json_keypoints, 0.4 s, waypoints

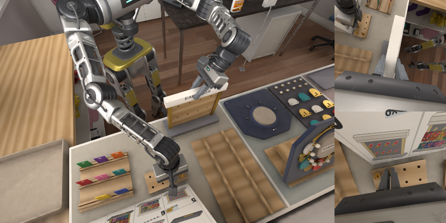R 608 -354 857, 19 -10 -98, -48 -88 0, 5. L 500 -98 1048, -24 -44 -86, -87 49 0, 26. Base. Camera 677 -439 1491, -38 40 -83, 76 65 -3
{"right": {"points": [584.3, -342.2, 974.0, 613.6, -343.3, 857.0, 601.5, -365.4, 856.9]}, "left": {"points": [528.9, -44.8, 1151.4, 479.8, -86.5, 1047.6, 519.6, -108.8, 1047.7]}, "base": [0.0, 0.0, 0.000]}

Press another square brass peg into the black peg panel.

{"right": {"points": [575.7, -346.0, 997.5, 605.7, -350.5, 880.9, 596.9, -368.5, 881.1]}, "left": {"points": [529.7, -44.9, 1147.7, 491.8, -92.3, 1043.7, 509.3, -102.1, 1043.7]}}
